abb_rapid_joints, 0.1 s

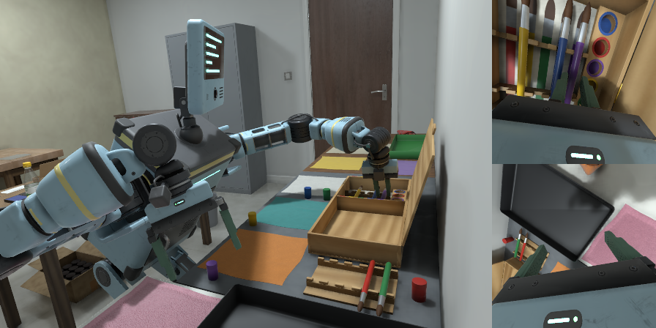R joints 150 81 -83 124 -82 100 -87, 435 -390 201, 33 0 -94, -72 -65 -25, 110. L joints 139 41 -109 70 -93 86 117, 656 397 56, 9 27 -96, 100 -2 9, 24. Torso joints 273. Base. Camera 759 -816 495, -45 86 -25, 89 44 -9
T_ROB_R: MoveAbsJ [150.2,81.1,-83.3,123.8,-82.4,99.6,-87.2], vmax, fine, tool0;
T_ROB_R: g_MoveTo 110.0;
T_ROB_L: MoveAbsJ [138.8,41.2,-109.4,69.8,-93.1,86.4,116.9], vmax, fine, tool0;
T_ROB_L: g_MoveTo 24.1;
Set_torso [272.9];
Set_base [0.0,0.0,0.0];

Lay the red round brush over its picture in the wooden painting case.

T_ROB_L: MoveAbsJ [141.7,41.5,-108.2,70.8,-92.3,89.7,115.8], vmax, fine, tool0;
Set_base [0.1,-0.1,0.0];
